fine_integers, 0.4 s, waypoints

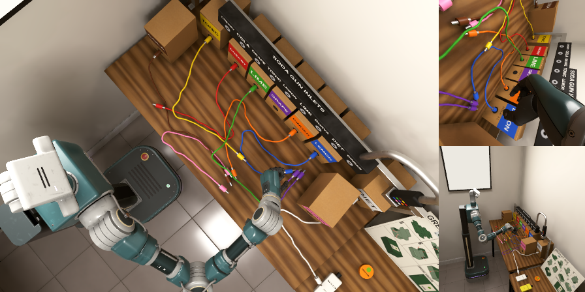R 561 -393 175, 68 -27 -68, 18 96 -20, 20, tips 15 23 124, 15 71 125, 6 44 74, -10 40 66, -22 39 59. Base. Camera 390 -240 1338, 6 6 -100, 77 -63 1
56064,-39331,17493,1196,23450,-3238,1989,1487,2267,12438,1534,7131,12544,645,4380,7392,-978,3992,6580,-2162,3946,5925,0,0,0

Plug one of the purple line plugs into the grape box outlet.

56972,-37860,17606,835,23415,-3131,1969,1501,2276,12438,1526,7175,12541,642,4380,7401,-981,3984,6578,-2141,3949,5933,-16,-14,-1
